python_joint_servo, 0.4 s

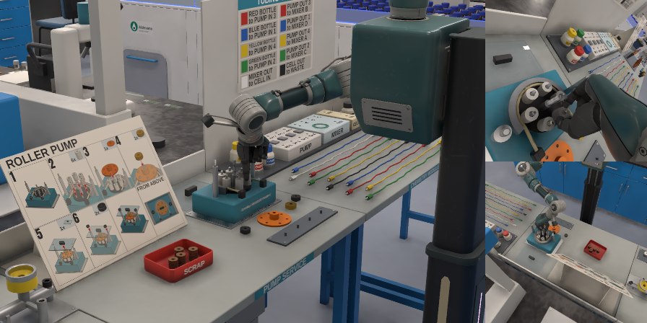R joints 62 30 -88 100 36 -108 129, 516 -111 101, 0 -1 -100, 49 -87 1, 7, tips 15 31 124, 16 61 125, 7 45 63, -10 43 56, -22 42 51. Torso joints 786. Base. Camera -528 1342 768, 55 -76 -33, -81 -59 0
arm.servo_j([1.086, 0.519, -1.530, 1.742, 0.624, -1.887, 2.246])
arm.gripper.move(0.007)
arm.move_thumb(0.015, 0.031, 0.124)
arm.move_index(0.016, 0.061, 0.125)
arm.move_middle(0.007, 0.045, 0.063)
arm.move_ring(-0.010, 0.043, 0.056)
arm.move_little(-0.022, 0.042, 0.051)
torso.move(0.786)
base.move(0.000, 0.000, 0.000)

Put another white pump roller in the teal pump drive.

arm.servo_j([1.080, 0.516, -1.532, 1.729, 0.618, -1.877, 2.243])
arm.gripper.move(0.000)
arm.move_thumb(0.016, 0.043, 0.120)
arm.move_index(0.018, 0.048, 0.121)
arm.move_ring(-0.010, 0.044, 0.056)
arm.move_little(-0.021, 0.042, 0.051)
